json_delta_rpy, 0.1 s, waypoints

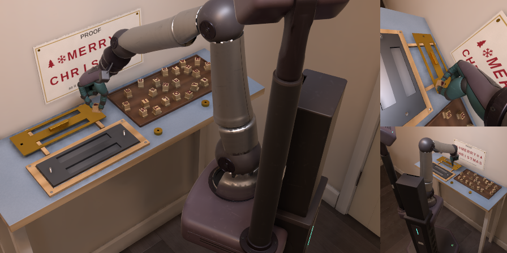R 520 -54 79, -6 -2 -100, 98 21 -6, 5, tips 15 32 124, 16 60 125, 7 45 63, -10 43 56, -22 42 51. Base. Camera -205 874 1013, 31 -68 -66, -90 -43 2

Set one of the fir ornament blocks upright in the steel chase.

{"arm": {"position": {"x": -15.5, "y": 15.5, "z": 0.5}, "rotation": {"roll": -0.2, "pitch": 0.8, "yaw": 45.8}, "grip": 0.00, "thumb": {"thumb_x": 1.3, "thumb_y": 14.3, "thumb_z": -4.0}, "index": {"index_x": 2.2, "index_y": -14.0, "index_z": -5.3}, "middle": {"middle_x": -0.1, "middle_y": 0.1, "middle_z": 0.6}, "ring": {"ring_x": -0.1, "ring_y": -0.6, "ring_z": 0.2}, "little": {"little_x": 0.5, "little_y": -0.5, "little_z": 0.4}}, "base": {"forward": 0.2, "left": -0.5, "turn_left": 0.0}}
